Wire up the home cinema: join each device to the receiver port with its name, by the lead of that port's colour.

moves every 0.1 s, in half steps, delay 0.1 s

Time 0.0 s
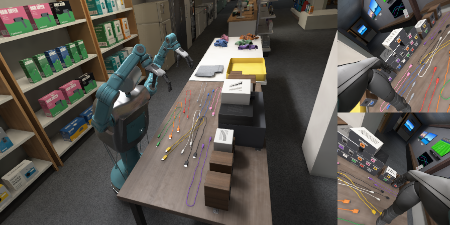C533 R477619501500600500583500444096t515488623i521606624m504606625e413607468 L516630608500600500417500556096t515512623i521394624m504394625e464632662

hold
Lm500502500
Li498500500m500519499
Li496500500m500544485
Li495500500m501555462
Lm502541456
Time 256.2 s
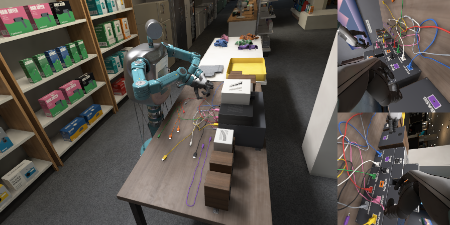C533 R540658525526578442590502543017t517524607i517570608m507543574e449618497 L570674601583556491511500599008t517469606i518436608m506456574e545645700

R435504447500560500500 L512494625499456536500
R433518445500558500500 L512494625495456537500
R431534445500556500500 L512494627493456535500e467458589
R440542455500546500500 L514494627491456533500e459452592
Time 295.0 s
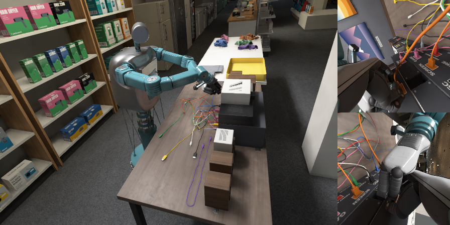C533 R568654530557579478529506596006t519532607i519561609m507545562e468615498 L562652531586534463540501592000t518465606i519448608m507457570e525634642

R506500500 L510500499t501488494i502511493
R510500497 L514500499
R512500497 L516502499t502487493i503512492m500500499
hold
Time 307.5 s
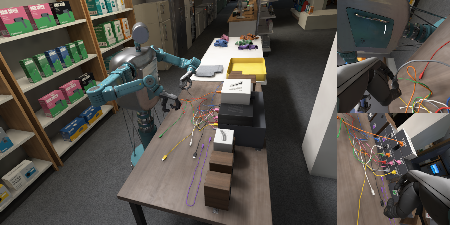C533 R489656490503596472599501513017t517524607i517569608m507544574e394612480 L517669588511578439599499516000t519465607i518442608m507456564e519651683

L507460435498450500500m500499499
L505460433498448500500
L507460433500448500500
L506460429500448500500
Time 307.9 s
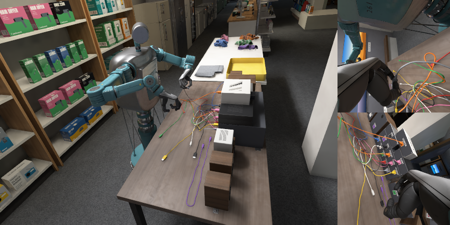C533 R489656490503596472599501513017t517524607i517569608m507544574e394612480 L519660574533578447586499551001t519465607i518442608m507455563e522649676

L506460425498448500500
L507464419498450500500
L509470413500450500500
L508482405500452500500
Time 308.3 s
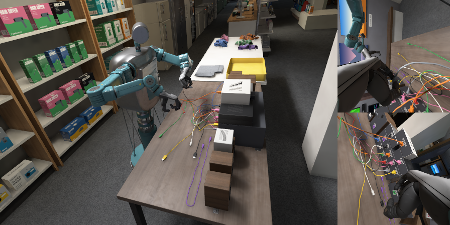C533 R489656490503596472599501513017t517524607i517569608m507544574e394612480 L522652558550578462561499579001t519465607i518442608m507455563e524644659

L508498405500456500500
L508512423500468500500
L506520447500480498500
L504516474500490498500
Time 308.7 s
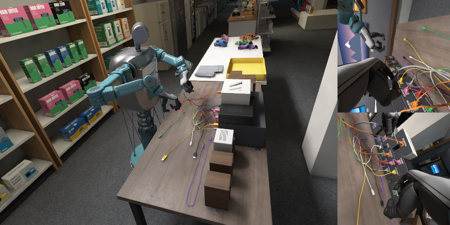C533 R489656490503596472599501513017t517524607i517569608m507544574e394612480 L524652540559578477537500593001t519465607i518442608m507455563e521641638

L502508494500496500500t502477482i506523481m500500499
L500504502t501480485i505520484m500499498
Lt500483488i504517487m500499497
Lt500487492i503514491
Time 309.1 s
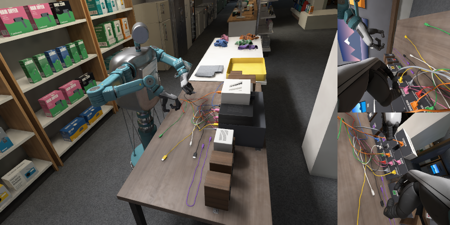C533 R489656490503596472599501513017t517524607i517569608m507544574e394612480 L524653538560578479534500594001t519465606i518443608m507455562e519641635

Lt500489493i503512492m500500499
Lm500500501
B500499500
B500494500
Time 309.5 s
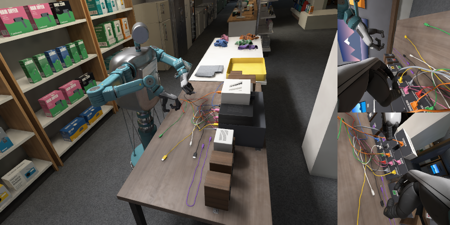C533 R489656490503596472599501513017t517524607i517569608m507544574e394612480 L524654539560578479534499594002t518465606i518443608m507454561e519641635

B501486500
B502479500
B503472500
B504465500
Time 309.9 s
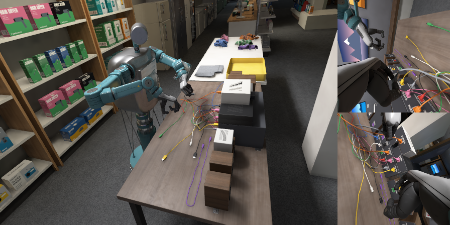C533 R487656483503596472599501513017t517524607i517569608m507544574e393612475 L522654532560578479534499594002t518465606i519443608m507454561e518641630

L500500498 B504459500
Lm500501501 B505454500
B505449500
B505444500
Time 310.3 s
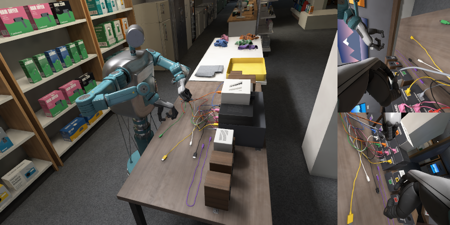C533 R482656465503596472599501513017t517524607i517569608m507544574e389612458 L518654513560578479534499594002t518465606i519443608m507455562e513641613

B506440500
B507436500
B507434500
B507432500
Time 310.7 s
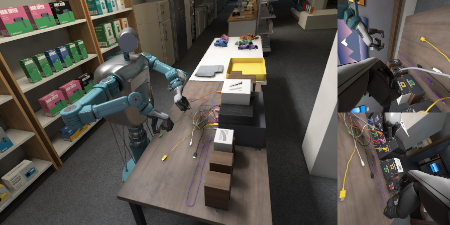C533 R476656438503596472599501513017t517524607i517569608m507544574e382612432 L511654487560578479534499594002t518465606i519443608m507455562e507641587

B507430500
B507430500
B507430500
B507431500
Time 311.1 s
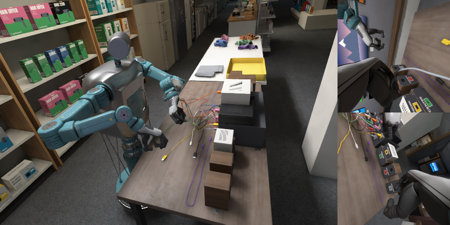C533 R468656408503596472599501513017t517524607i517569608m507544574e375612402 L504654456560578479534499594002t518465606i519443608m507455562e499641557

B507432500
B506435500
B506438500
B506442500
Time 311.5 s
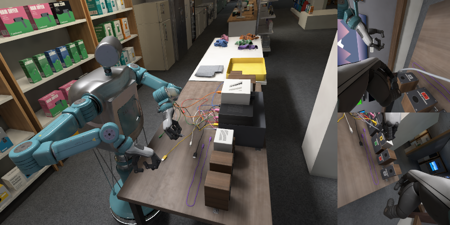C533 R461656379503596472599501513017t517524607i517569608m507544574e367612372 L496654427560578479534499594002t518465606i519443608m507455562e492641527

B506446500
B505450500
B504456500
B504462500
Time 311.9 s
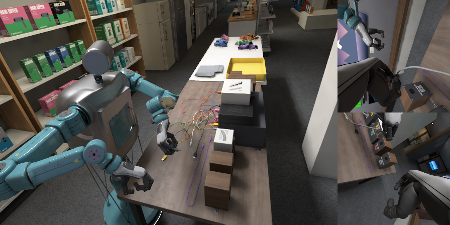C533 R455656356503596472599501513017t517524607i517569608m507544574e361612349 L491654404560578479534499594002t518465606i519443608m507455562e486641503

B503468500
B502475500
B502482500
B501489500
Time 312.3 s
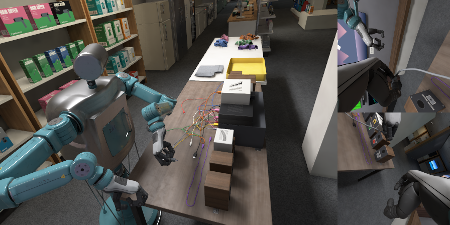C533 R452656343503596473599501513017t517524607i517569608m507544574e358613334 L487654391560578479534499594002t518465606i519443608m507455562e482641489

hold
hold
hold
hold
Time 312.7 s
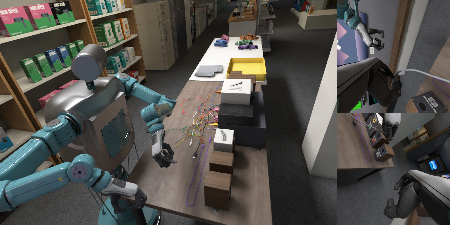C533 R452656342503596472599501513017t517524607i517569608m507544574e357612332 L487654390560578479534499594002t518465606i519443608m507455562e482641487

hold
hold
hold
hold
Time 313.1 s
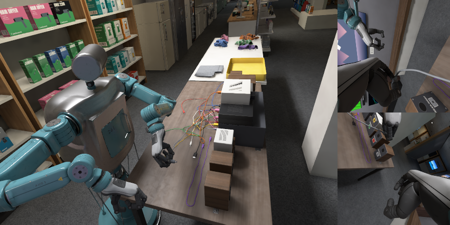C533 R452656342503596472599501513017t517524607i517569608m507544574e357612332 L487654390560578479534499594002t518465606i519443608m507455562e482641487

hold
hold
hold
hold
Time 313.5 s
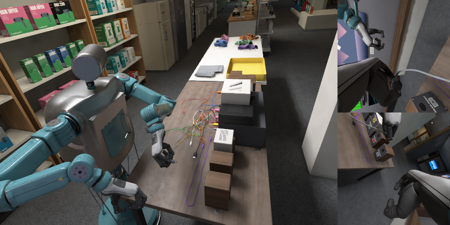C533 R452656342503596472599501513017t517524607i517569608m507544574e357612332 L487654390560578479534499594002t518465606i519443608m507455562e482641487

L508522499
L516546499
L526568498
L532582497
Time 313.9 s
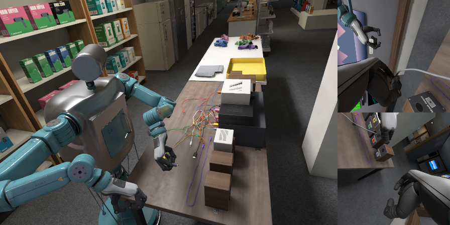C533 R452656342503596472599501513017t517524607i517569608m507544574e357612332 L489660390560578479534499594002t518465606i519443608m507455562e481644488

L532592497
L532592497500498500500
L534590499
L532584499t500488493i503513491
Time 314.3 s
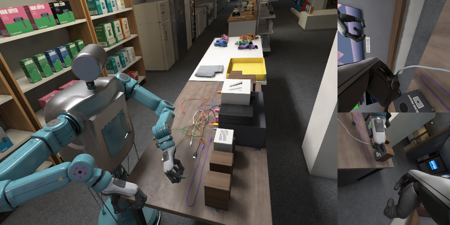C533 R452656342503596472599501513017t517524607i517569608m507544574e357612332 L496679389560578480533499594001t518465606i519443608m507455562e478651491

L526568498
L516550499t500489494i503512492
L508526499
L502508500
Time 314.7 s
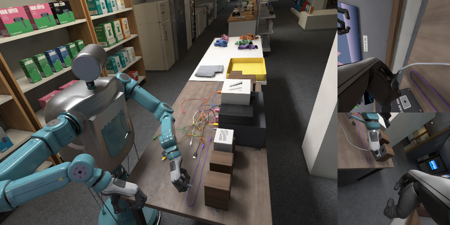C533 R452656342503596472599501513017t517524607i517569608m507544574e357612332 L501693389560578480533499594002t517465606i518443608m507455562e476656492

hold
hold
hold
L512506503500500502500
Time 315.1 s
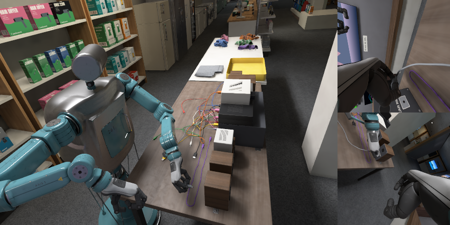C533 R452656342503596472599501513017t517524607i517569608m507544574e357612332 L501693389560578480533499594002t517465606i518443608m507455562e475656492

L525516506500502504500
L533522507500504504500
L533524507500506504500
L529526506500506504500
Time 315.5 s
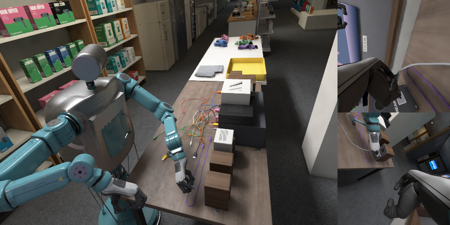C533 R452656342503596472599501513017t517524607i517569608m507544574e357612332 L506697390557579479535500594001t517465606i519443608m507455562e476655493

L524526504500506504500
L518524501500504504500
L516520497
L514514495500500502500
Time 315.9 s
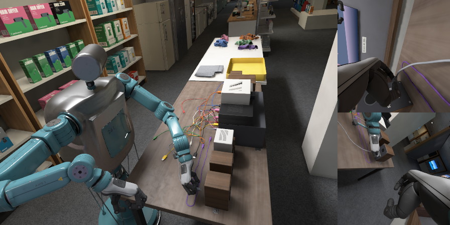C533 R452656342503596472599501513017t517524607i517569608m507544574e357612332 L511702391554581477538501592001t517465606i519443608m507455562e477654492

L512506495
L510500497
L510500497
L510500495
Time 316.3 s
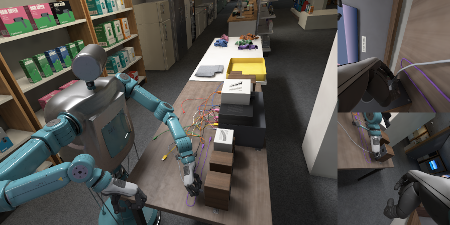C533 R452656342503596472599501513017t517524607i517569608m507544574e357612332 L514703390554581477538501592001t517465606i519443608m507455562e477653490

L510500495
hold
L506498500t501486493i503515490
Lt502484491i504517488
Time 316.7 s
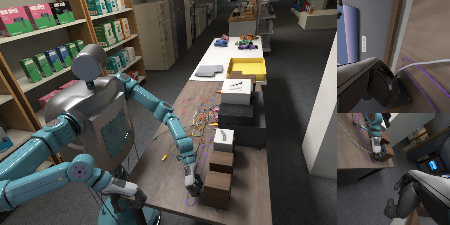C533 R451656342503596472599501513017t517524607i517569608m507544574e357612332 L514703390554581477538501592002t517465606i519443608m507455562e476652488

Lt502481488i504519485
Lt503477485i505522482
L506500500t503475483i506524480
L508500499
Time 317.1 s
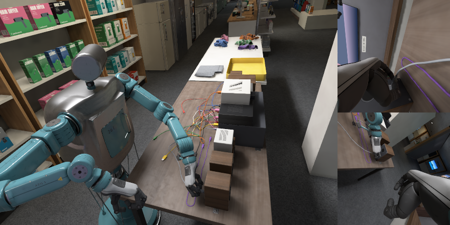C533 R451656342503596472599501513017t517524607i517569608m507544574e357612332 L514703389553581477538501592001t518465606i519443608m507455562e476652488

L510500497e503488494
L514502497t503475482e505484492
L516502499e505486492
L518502499e505488492
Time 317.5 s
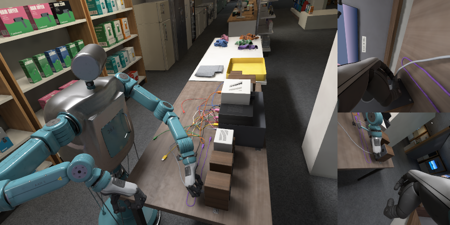C533 R451655342503596472599500513017t517524607i517569608m507544574e357612332 L515703389554581477539501592001t520465606i519443607m507455562e477651487

L516502499e505486492
L514500497e503488490
L512500497e503490490
L512500497e503490490
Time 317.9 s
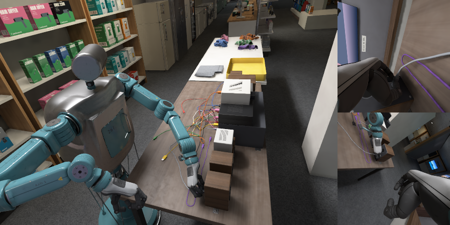C533 R451656342503596472599501513017t517524607i517569608m507544574e357612332 L517704389554581477538501592001t520466607i519443607m507455562e478648486

hold
hold
hold
hold
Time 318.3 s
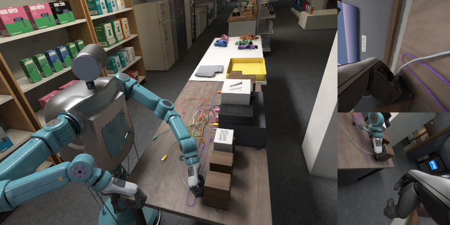C533 R451655342503596472599501513017t517524607i517569608m507544574e357612332 L518704388554581477538501592001t521466607i519443607m507455562e478647485

L502502500
L498502500e504494502
L496502502
L494502502t499476482i505522482
Lt498479485i504520485
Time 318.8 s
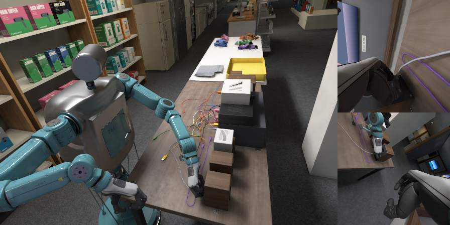C533 R452656342503596472599501513017t517524607i517569608m507544574e357612332 L518704389554581477538501592001t520466607i519443607m507455562e479646486

Lt499478484i505521484
L494502500t500476482i505523481
Lt500475481i505524480
Lt501475480
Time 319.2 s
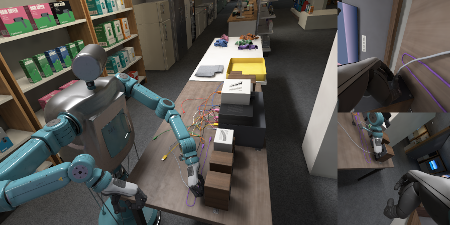C533 R452656342503596472599501513017t517524607i517569608m507544574e357612332 L518704389554581477538501592001t519465607i519443608m507455562e479646486

Lt500479487i504519485
Lt500492496i501507496
L494500500t500501500i500499500
Lt500502500
Lt500502500i500498500
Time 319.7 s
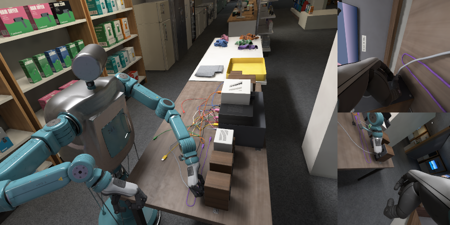C533 R452656342503596472599501513017t517524607i517569608m507544574e357612332 L517703389554581477538501592002t519466607i518443608m507455562e479646486

Lt501503500i500498500
L496498500t500505500i499494500m500501502
L485480507t499507499i499493500m500501506
L473458516502498500500t499503500m500502507
